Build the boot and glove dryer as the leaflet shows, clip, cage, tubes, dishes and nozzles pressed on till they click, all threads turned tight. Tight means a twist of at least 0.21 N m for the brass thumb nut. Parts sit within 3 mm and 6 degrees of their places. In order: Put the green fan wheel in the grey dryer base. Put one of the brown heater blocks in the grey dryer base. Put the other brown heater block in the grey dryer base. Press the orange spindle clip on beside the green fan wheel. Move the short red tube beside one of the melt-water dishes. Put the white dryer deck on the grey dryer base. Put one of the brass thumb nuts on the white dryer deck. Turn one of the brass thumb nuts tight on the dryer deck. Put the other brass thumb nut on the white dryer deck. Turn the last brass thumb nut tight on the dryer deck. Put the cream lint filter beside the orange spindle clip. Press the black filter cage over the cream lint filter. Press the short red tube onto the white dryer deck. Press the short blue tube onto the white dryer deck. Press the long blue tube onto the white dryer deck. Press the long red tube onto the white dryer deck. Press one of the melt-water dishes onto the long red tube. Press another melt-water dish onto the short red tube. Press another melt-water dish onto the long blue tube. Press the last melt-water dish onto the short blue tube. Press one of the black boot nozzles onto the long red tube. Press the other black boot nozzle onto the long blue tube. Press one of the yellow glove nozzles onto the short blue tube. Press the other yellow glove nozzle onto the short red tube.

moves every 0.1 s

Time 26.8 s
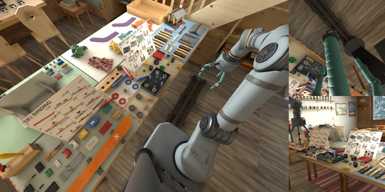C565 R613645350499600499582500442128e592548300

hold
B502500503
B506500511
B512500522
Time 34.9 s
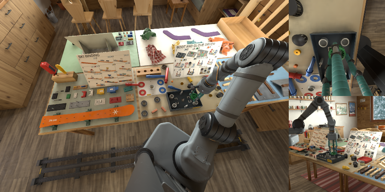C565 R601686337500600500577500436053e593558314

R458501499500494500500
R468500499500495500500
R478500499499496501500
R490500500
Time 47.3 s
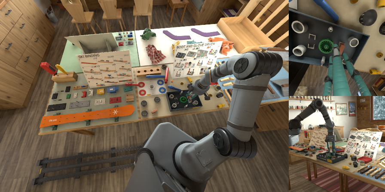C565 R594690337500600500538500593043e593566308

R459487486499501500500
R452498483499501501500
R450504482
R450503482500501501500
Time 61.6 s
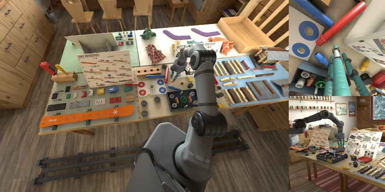C565 R568694388500600499512501599032e569589338

hold
hold
hold
hold
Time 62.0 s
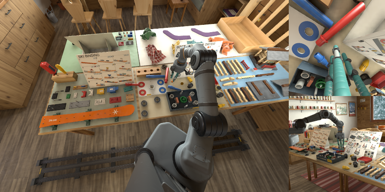C565 R568694388500600500512500599032e569588338

R499512500
R498522500
R499525501
R500521501
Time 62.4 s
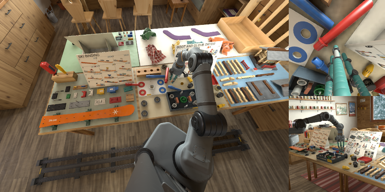C565 R568703388500600499511501599032e569594340

R500512500
R500503500
R500500500
R500500500500500500468
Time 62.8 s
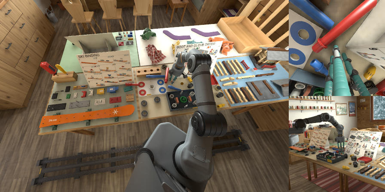C565 R568705388500600500511500599032e569596341

hold
hold
hold
hold
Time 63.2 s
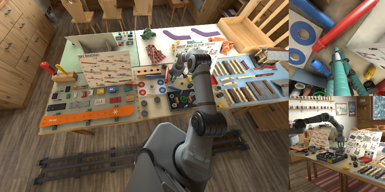C565 R568705388500600499511501599017e569596341

hold
hold
hold
R500498499
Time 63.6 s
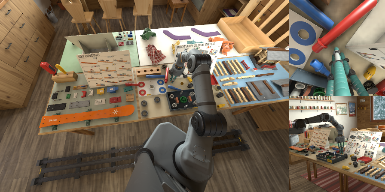C565 R568705388500600499511501599016e569596341

R501488497
R502476494
R506469481
R510468467
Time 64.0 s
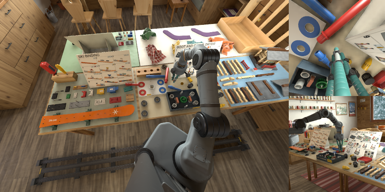C565 R570694382500600501511499599016e570586337

R514474458
R516481453
R516486451
R516487451
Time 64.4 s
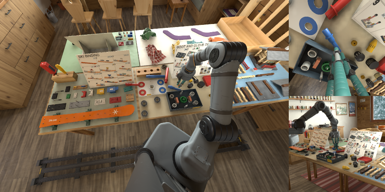C565 R577685362500600501511499599016e577568324

R516489450
R516493450
R515503454
R513514461
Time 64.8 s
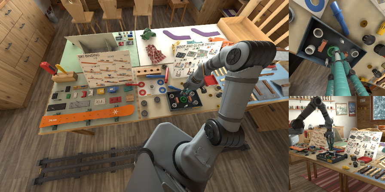C565 R584685342500600500511500599016e583559312

R508521476
R503521490
R500513497
hold
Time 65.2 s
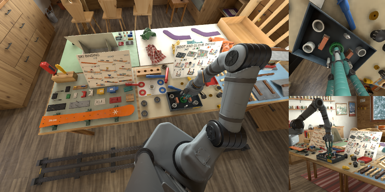C565 R586692337500600499512501599016e585563314

hold
hold
R500503500
R500506500
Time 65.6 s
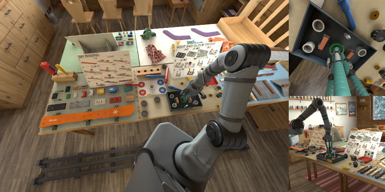C565 R585692337500600499511501599016e585563314

R500508500
R500508500
hold
R500502500
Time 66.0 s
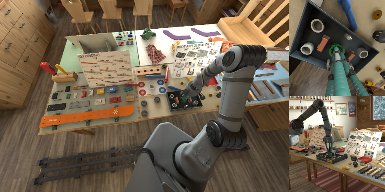C565 R585695337500600499512501599016e585565316

hold
hold
R500503500
R500506500
R500508501
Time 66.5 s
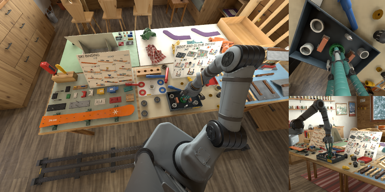C565 R586696337500600499512501599016e585566317

R500509501
hold
hold
R500504500
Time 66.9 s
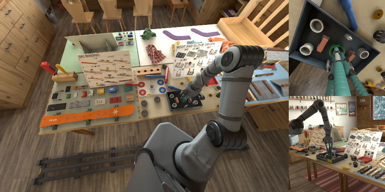C565 R586696337500600500512500599016e585567318

R500498500
R500497500
hold
hold
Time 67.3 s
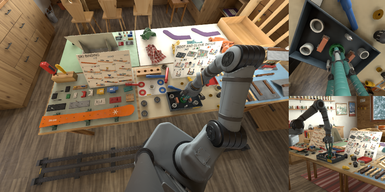C565 R586696336500600499512501599016e585566316

R500499500
R500501500500500500512
hold
hold
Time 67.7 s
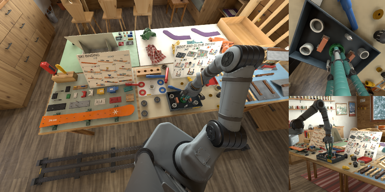C565 R586696337500600499512501599024e585566317

hold
R500499500
R500493500
R500486500
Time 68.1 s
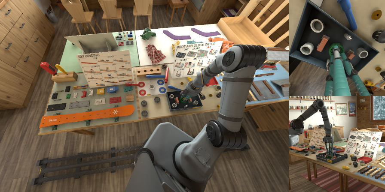C565 R586694337500600499511501599028e585565316

R500479499
R500476500
R500480500
R500487500
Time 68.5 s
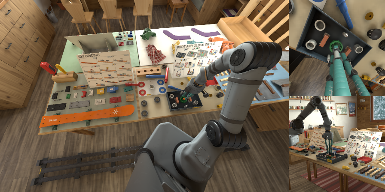C565 R586685337500600500511500599028e585558310

R500494500
R500498500
hold
hold
B500500503
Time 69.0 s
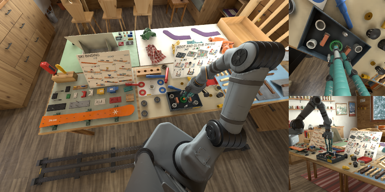C565 R586684337500600499512501599028e585557309

B500500512
B500500526
B500500539
B500500550
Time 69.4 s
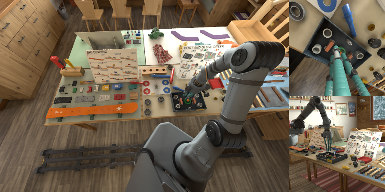C565 R586684337500600499512501599028e586557308

B500500560
B500500567
B500500571
B500500573
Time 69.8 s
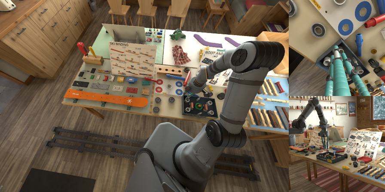C565 R586684337500600499511501599028e587557308

B500500572
B500500569
B500500563
B500500554
